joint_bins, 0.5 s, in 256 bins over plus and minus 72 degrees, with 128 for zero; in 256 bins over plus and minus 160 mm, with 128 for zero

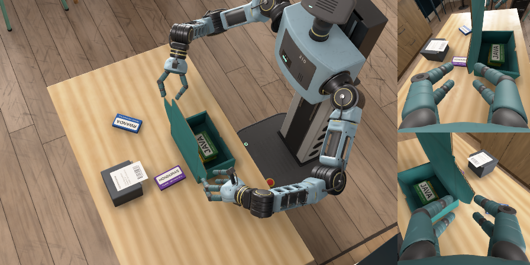R joints 40 34 -22 109 65 -78 74, 562 -116 175, 49 60 -64, 81 -58 8, 35, tips 19 -26 131, 19 25 131, -19 25 131, -19 -25 131. L joints 48 44 -17 77 97 -87 23, 590 260 188, 31 -77 -56, -95 -25 -18, 35, tips 19 26 131, 19 -26 131, -19 -26 131, -19 26 131. Torso joints 616. Base. Camera 947 764 1567, -25 -43 -87, -89 45 4

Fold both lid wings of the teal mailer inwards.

139 123 131 99 152 122 81 83 128 128 128 128 128 128 128 128 128 128 128 128 128 128 128 128 128 128 128 83 128 128 128 128 128 128 128 128 128 128 128 128 128 128 128 128
